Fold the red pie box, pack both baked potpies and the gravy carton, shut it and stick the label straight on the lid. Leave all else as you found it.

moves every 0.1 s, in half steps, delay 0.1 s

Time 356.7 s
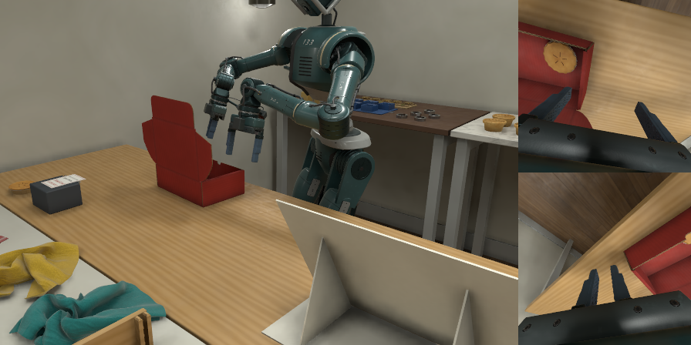C518 R450610698470595491528500404021e468555777 L487604611482597483570500428109e551567574

L581492426501498498500e612426460
L581500426501498498500
L579508425
L579514425501498498500
L581516426
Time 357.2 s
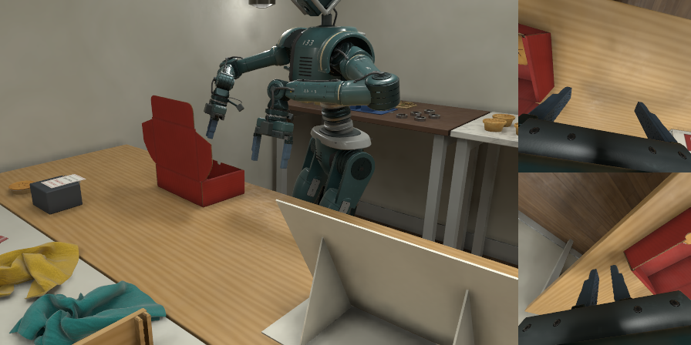C518 R451610697470595491528500404021e468555777 L508604592483597483571500430109e580546565

L581518424501498498500
L581516424
L579516425500496500500
L580516428
L580518428502498499500
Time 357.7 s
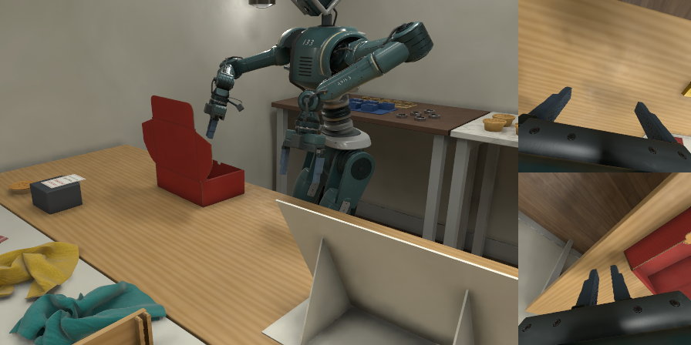C518 R450610698470595491528500404021e468555777 L529609572484597483573500431109e598515571

L578518427
L579518425501498498500
L581518426
L580518428501498498500e511486512
L577520429
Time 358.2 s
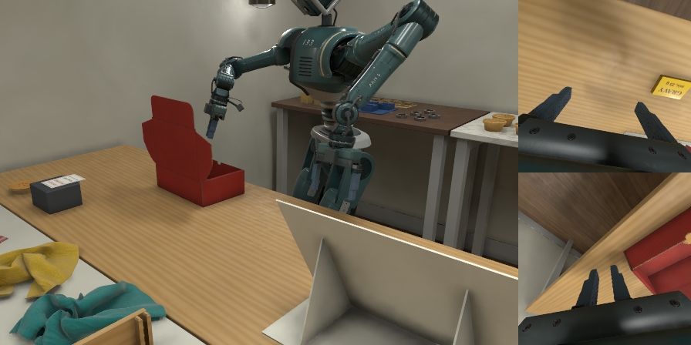C518 R450610698470595491528500404021e468555777 L550614552485598484574500432109e602502577

L578520427500498500500
L580520428501498498500
L580520428
L577522431502500499500
L569528437
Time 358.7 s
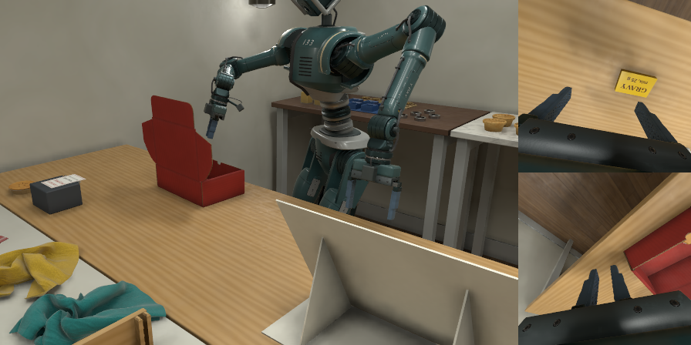C518 R450610698470595491528500404021e468555777 L571619533486598484575500434109e607506578

L560536447500500500500
L540544464
L520544481
L506528493
hold
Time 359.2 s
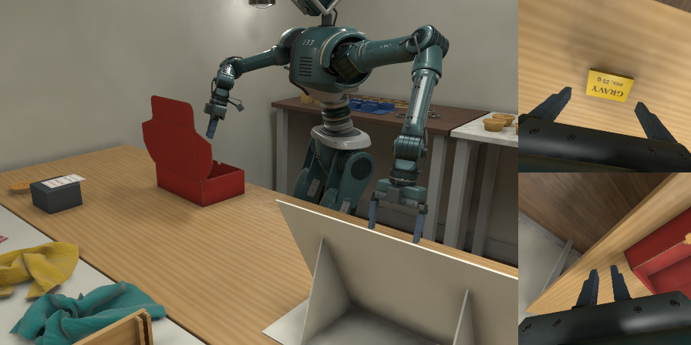C518 R451610697470595491528500404021e468555777 L582629522486598485575500434109e610518576

hold
L500500500
L501504498
L502526494
L503550490
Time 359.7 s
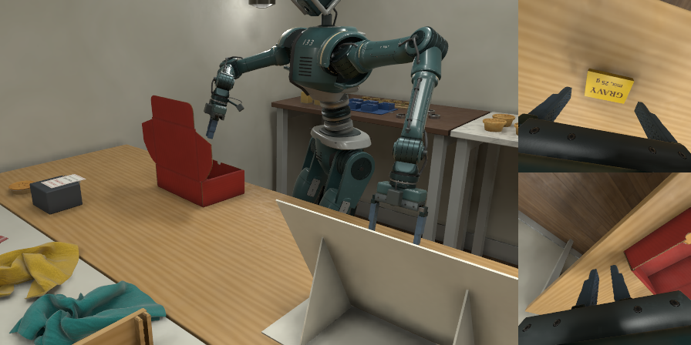C518 R450610698470595491528500404021e468555777 L582630522486598484575500434109e609519575

L500556494
L499544496500502500496
L500524500
L502508501500500500496
L502500501
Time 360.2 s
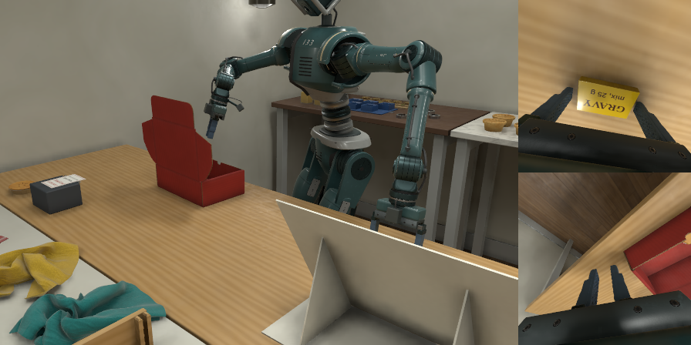C518 R450610697470595491528500404021e468555777 L582641521486598485575500434101e605527572

L500500500500500500496
hold
L500500500500500500496
hold
L500500500500500500496
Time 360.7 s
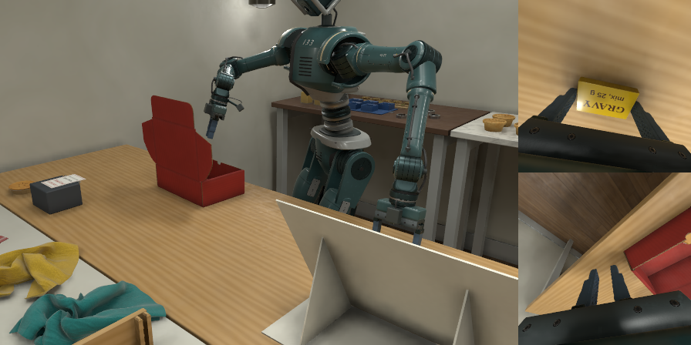C518 R450610698470595491528500404021e468555777 L582641521486598485575500434093e605527572

hold
L500500500500500500496
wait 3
L499470502500500500496
L494438507
L477424522
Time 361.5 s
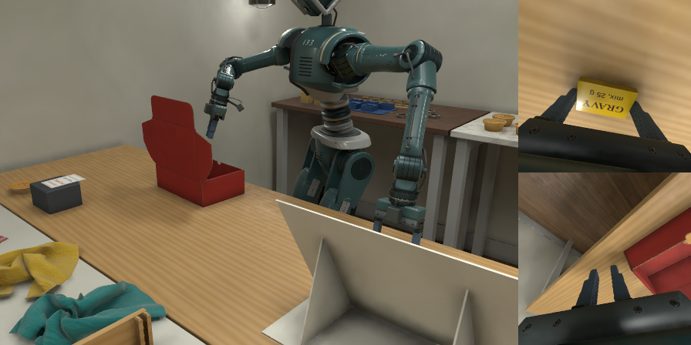C518 R450610697470595491528500404021e468555777 L582639521486598485575500434089e606525572

L454430543
L434448560
L424468567500502500500
L421480570
L420480572500502500500
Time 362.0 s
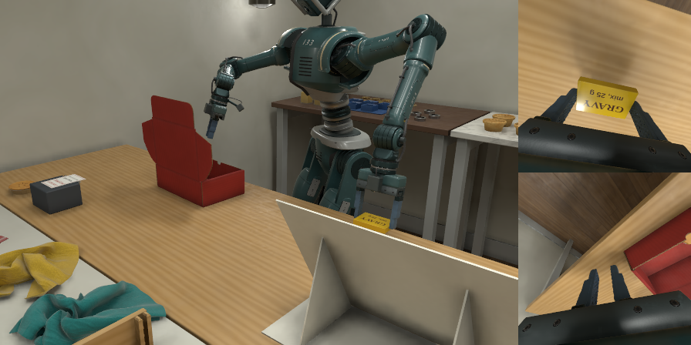C518 R450610698470595491528500404021e468555777 L570623533486598484574500433089e607510576

L420480572
L420480572e491498495
L421482570499500502500
L417482569499502502500
L419486570
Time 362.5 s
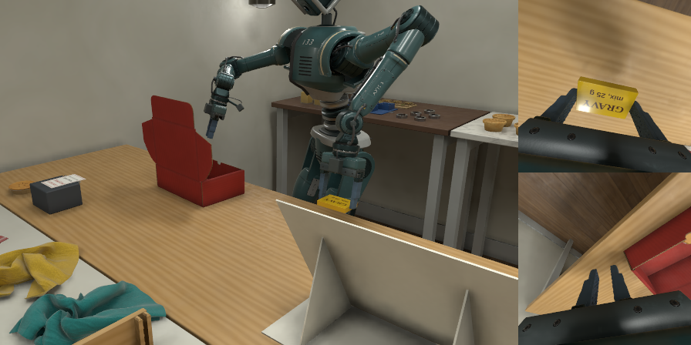C518 R450610697470595491528500404021e468555777 L549618552486598484573500432089e602506575

L419484570
L418484572
L419484570500502500500
L418486572
L418486572
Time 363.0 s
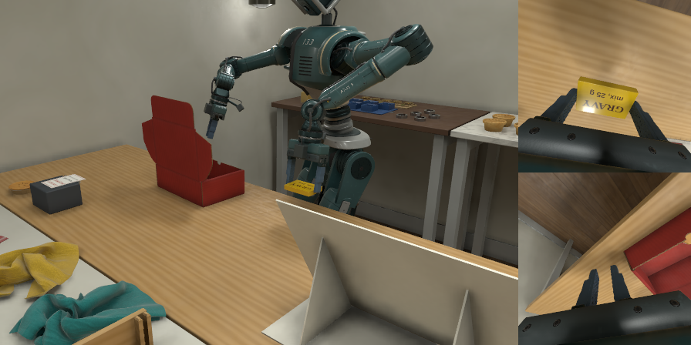C518 R451610698470595491528500404021e468555777 L527614571486598485572499431089e597519569

L419486570499502502500
L419484570
L418484572500502500500
L418484572
L420486572
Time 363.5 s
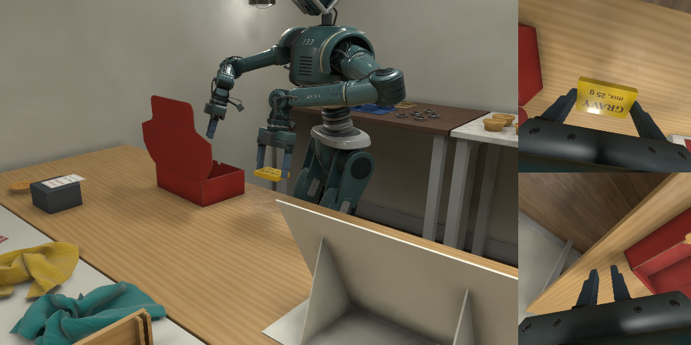C518 R451610697470595491528500404021e468555777 L506609590485598485571500430089e581546565

L421486570500502500500e392572526
L418484572e388556533
L418484572
L418488572501502502500
L415494569
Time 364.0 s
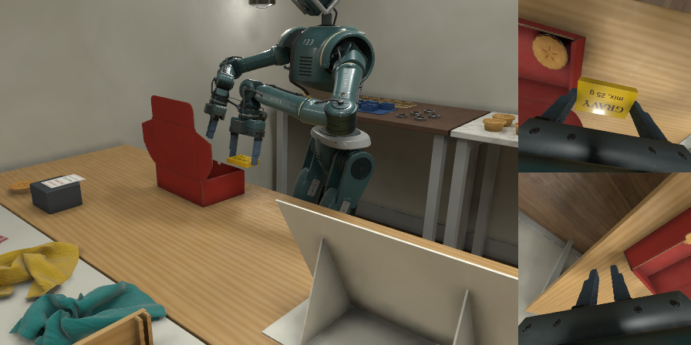C518 R450610697470595491528500404021e468555777 L484605609486598485570499429089e552565573

L411502561500502500500
L410512557
L409518554499504502500
L407520552
L413520547
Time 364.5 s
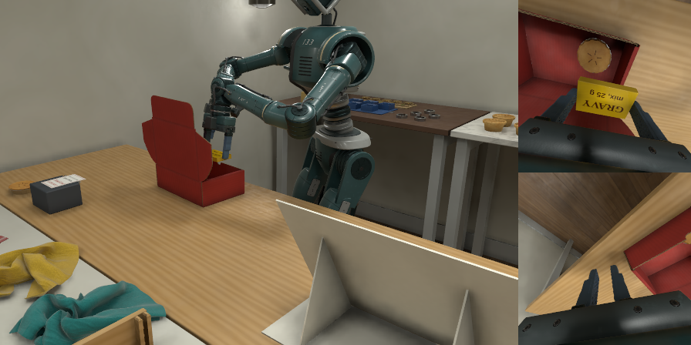C518 R450610698470595491528500404021e468555777 L461606625486598485569499428089e527570589

L423520542
L438524532
L456524520
L476516510
hold
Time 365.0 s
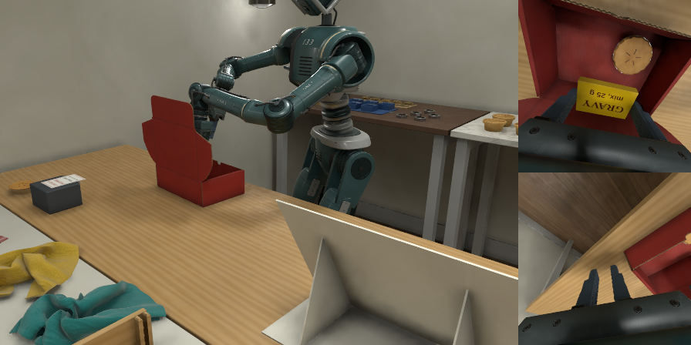C518 R450610698470595491528500404021e468555777 L442612635485598485569500427089e514570603

hold
hold
L495530494e500502500
L491560489501500498500
L486580483
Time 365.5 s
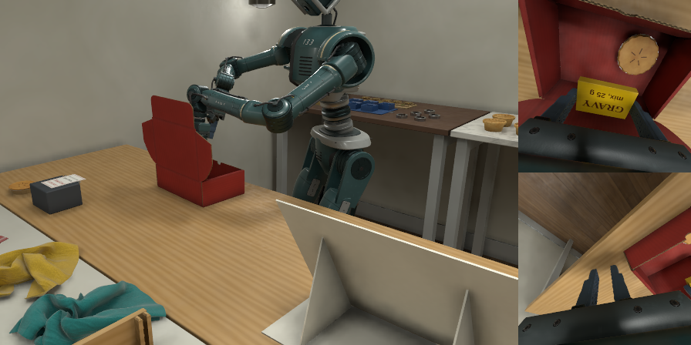C518 R451610698470595491528500404021e468555777 L441615635484598486569500427089e513570604

L482582484
L485580487
L490570491
L495556494
L499540498
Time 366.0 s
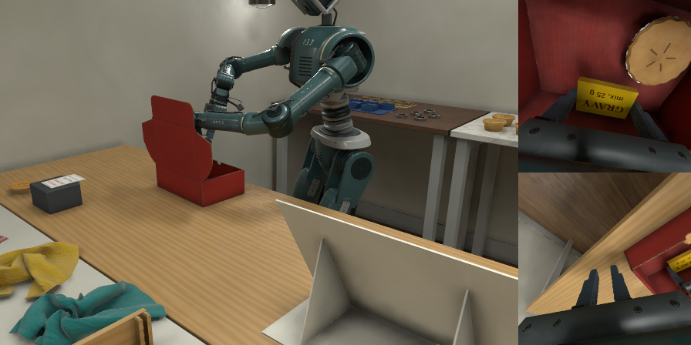C518 R450610698470595491528500404021e468555777 L437635631486598486569500427089e514575609

L500522500
L500508500500500500512
hold
hold
hold
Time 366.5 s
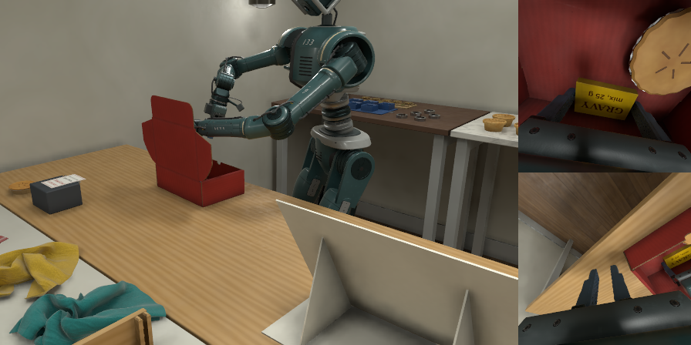C518 R451610698470595491528500404021e468555777 L437640631485598486569500427100e514576611

hold
hold
R519494514501500496500 L503472503
R540488527502500494500 L508440509
R558484538502500492500 L511410512e498474470
R568482545503500488500 L518402516e496470472
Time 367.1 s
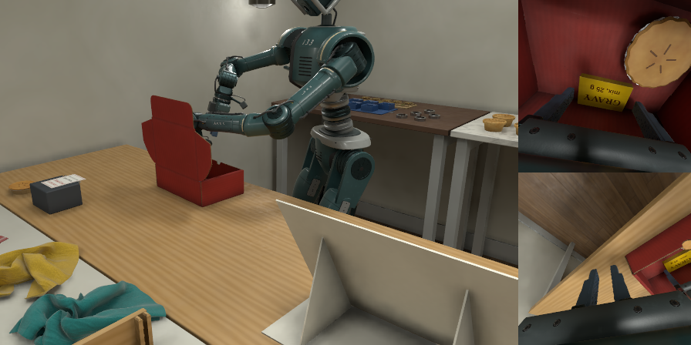C518 R456609701473596492528500404021e469554780 L438633632485598486569500427101e514575609

R571480548503500488500 L522396517e495470474
R567482547505500489500 L528400517e499474477
R561484541505500491500 L546416499500500500500e513482464
R549486533502500492500 L565434480
R530492519502500494500 L578460456
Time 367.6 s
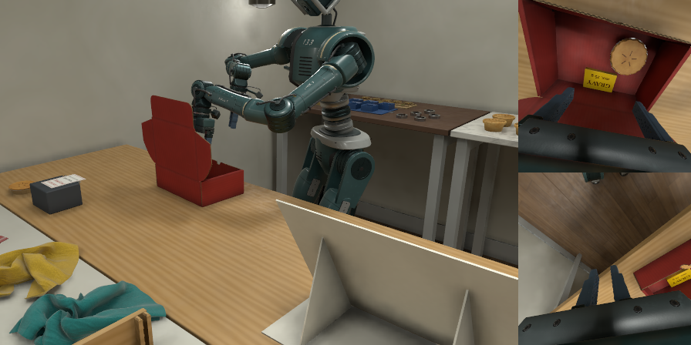C518 R473604713481598494529500404021e473552789 L447608634484598486568500427101e515569601

L584478442501500498508
L586488434e575486424
L586488434e580470422
L586488434e586470430
L588490435e591474440
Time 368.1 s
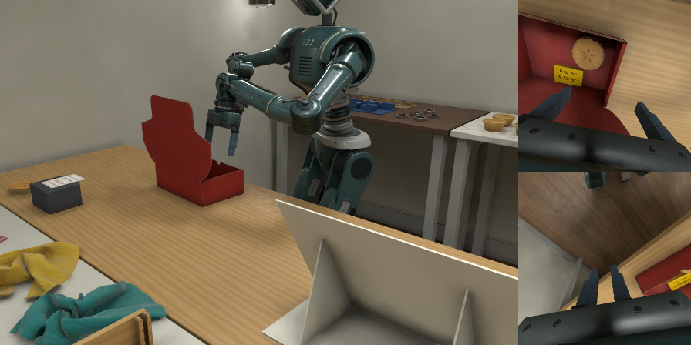C518 R476603714483598495529500404021e474551791 L469602619484598486568500427109e532566582

L586488434501502496500
L586488434
L584488435
L583488437502500499500
L586486436
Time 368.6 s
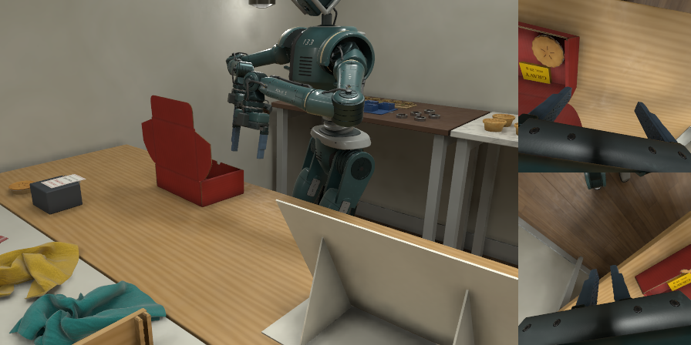C518 R476603714483598495529500404021e474551791 L492599602486598487567500426109e558557568

L586486434501502498500
L584488435501502496500
L581488439
L572488446
L559490455
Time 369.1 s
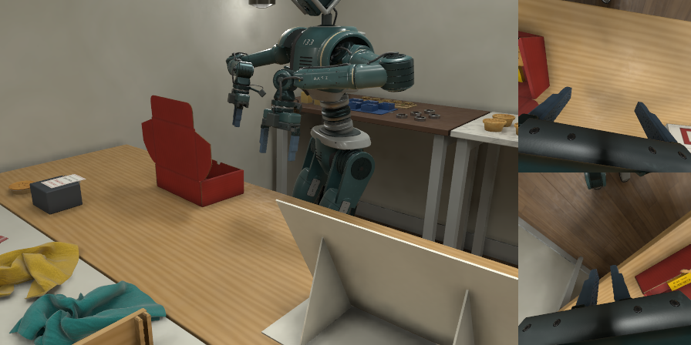C518 R475603714483598495529500404021e474551791 L513595585487598488567500426109e588534566

L535494473
hold
hold
hold
hold
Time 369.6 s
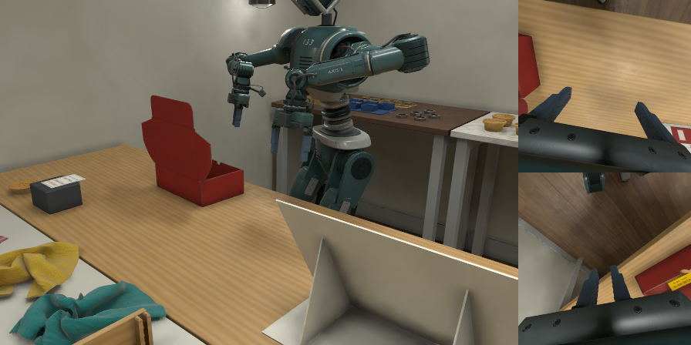C518 R475603714483598495529500404021e474551791 L520594581487598488567500426109e597522569

B501498497
B504493491
B507488484
B509483478
B511479472
B514474466
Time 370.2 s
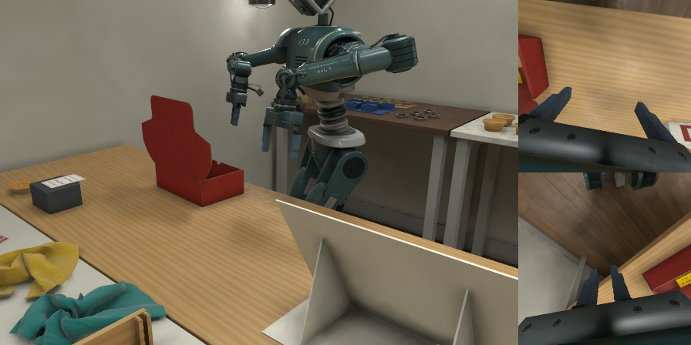C518 R473603721483598496525500403021e475551798 L511594586487598489564500423109e588522571

B516470461
B517467457
B518465454
B519463452
B520462451
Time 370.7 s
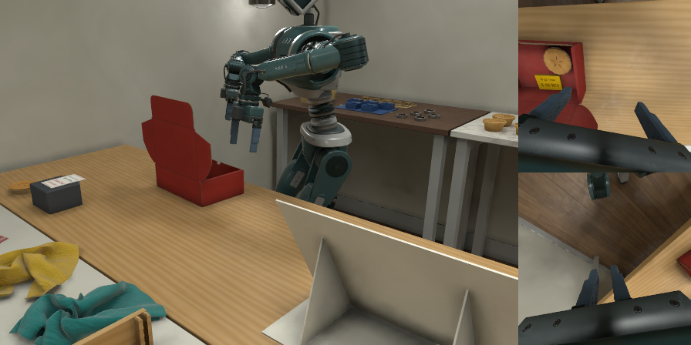C518 R465603748483598498510500401021e478551824 L483594609485598491552500415109e557522583

B520461449
B520461449
B519461449
B519463452
B518465455
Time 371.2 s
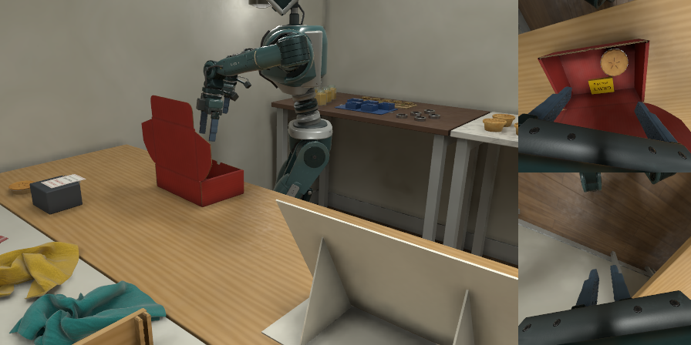C518 R460603784483598501492500400021e487551856 L453594643484598494535500406109e521522604

B517468458
B515471462
B513475466
B511479472
B509483478
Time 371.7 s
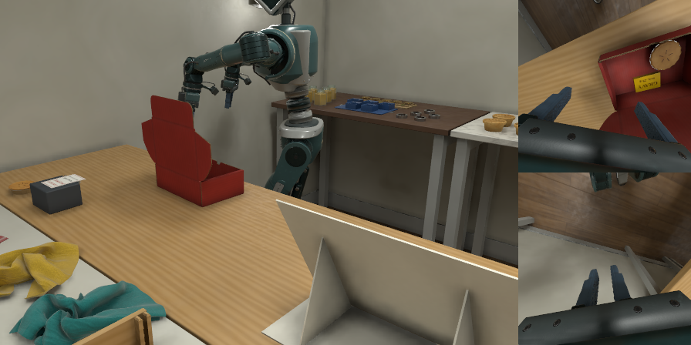C518 R462603813483598504477500403021e499551880 L433594675483598496521500402109e495522626

B507488485
B504494491
B503499495
B508505490
B519511478
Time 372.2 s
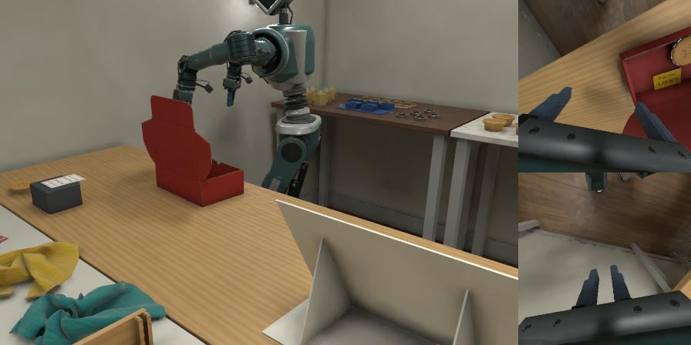C518 R463603822483598505472500404021e504551887 L427594686483598497516500401109e486522634

B531516464
B542521452
B550524443
B555527436
B558528433
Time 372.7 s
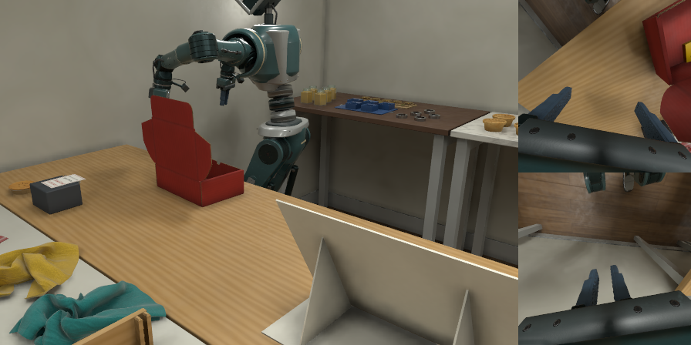C518 R453603828484598507459500409021e503551887 L399594698482598499502500400109e450522638

B559528433
B557527435
B551525440
L503498500500502500500 B544522449
B534518460
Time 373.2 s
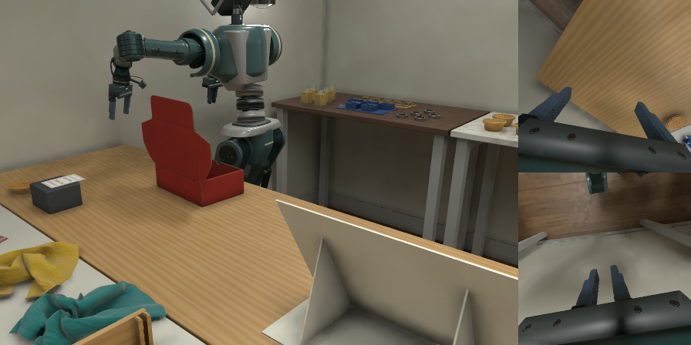C518 R438603841486598511438500421021e501551886 L355595728483598504478500402109e390522658

B524512472
B512506485
hold
hold
hold
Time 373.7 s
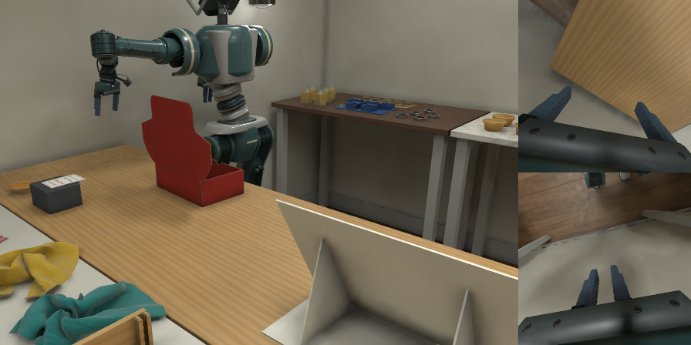C518 R434603847488599512431500427021e500551886 L340594742484599505468500405109e369522669

hold
hold
hold
L499500496500498500500
L488506476500492500500
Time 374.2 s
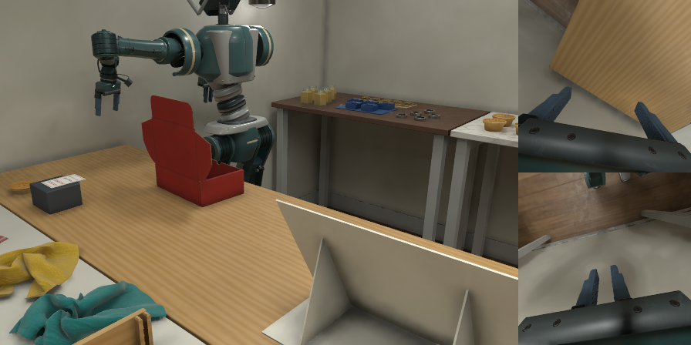C518 R434603847487598512431500427021e500551886 L341594742483598505468500405109e370522668

L477514450500484503500
L467518427498476504500
L463522414498472504500
L459524410498470504500
L457524408498470504500
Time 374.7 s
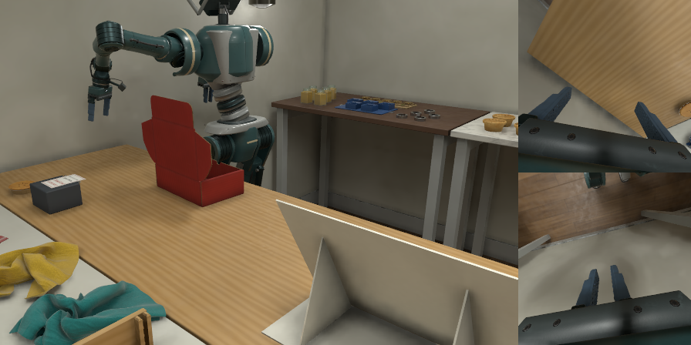C518 R434603847487598512431500427021e500551886 L334598728481598502484499401109e376514666

L457522408498470504500
L460522408498470504500
L459522410498470504500
L457524408498470504500
L459524410500470506500
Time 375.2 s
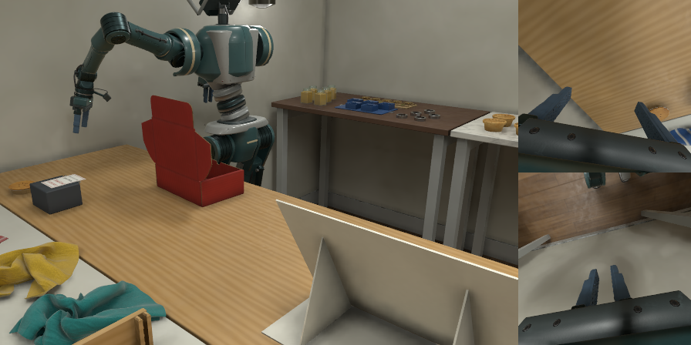C518 R434603847487598512431500427021e500551886 L323604704478597495512498401109e381508664

L460524411500470506500
L459522410498470504500
L459522410498470504500
L459522410498470504500
L459524410498472504500
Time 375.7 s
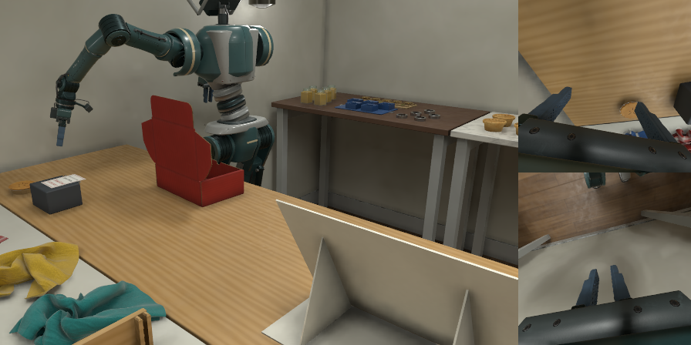C518 R434603847487598512431500427021e500551886 L312611680476596489539499408109e379510664

L459524410498472504500
L459524410498470504500
L459522412498470504500
L459524412498472504500
L464530421498480504500
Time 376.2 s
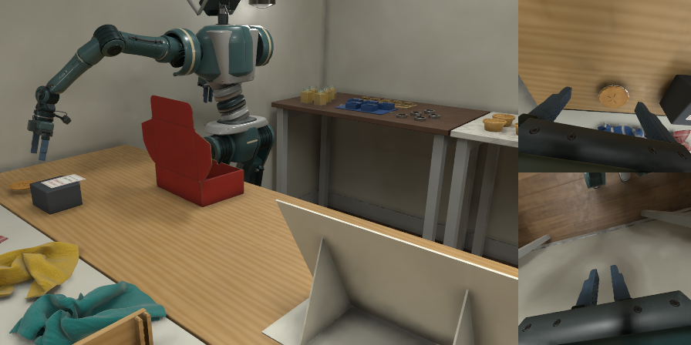C518 R434603847487598512431500427021e500551886 L301617656477596482562500422109e373519666

L471538434499490501500
L480544458
L489542480
L496526493
hold
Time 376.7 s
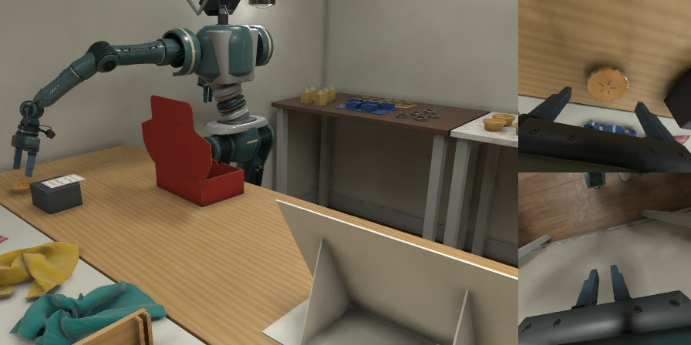C518 R434603847487598512431500427021e500551886 L294627641478595479569500428109e366532671

hold
hold
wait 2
L503502500
hold
hold
